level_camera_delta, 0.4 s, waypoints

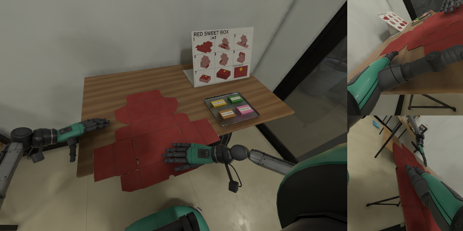R 85 567 207, -27 95 14, -96 -29 6, 26, tips 55 104 74, 27 142 98, 6 148 107, -17 141 103, -40 121 87. L -333 580 306, 36 93 11, -69 34 -64, 96, tips 122 -1 31, 27 -144 97, 4 -153 102, -18 -145 98, -39 -123 85. Base. Head -20 41. Camera 1245, 5 77 63, 100 -6 0

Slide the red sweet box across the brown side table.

R529528474510487502503t500500500i500501499m498505495r499505494l500503496 L500500500500500500500t500500500i500499499m500500500r500500501l500500500 B500500500
